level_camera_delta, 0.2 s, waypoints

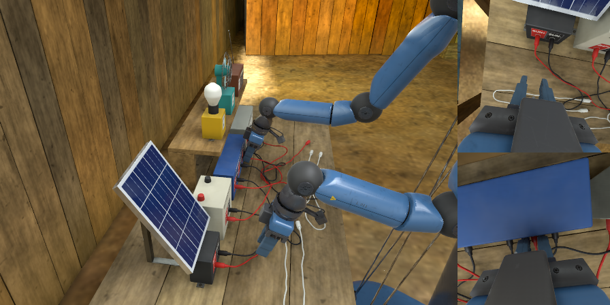R 66 721 1171, -33 94 5, 16 0 99, 19. L 82 645 632, -35 94 6, 17 0 99, 28. Base. Camera 769, 0 51 86, 100 1 0

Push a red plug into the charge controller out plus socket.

R500500500500500500509 L499500500500500499500 B500500500
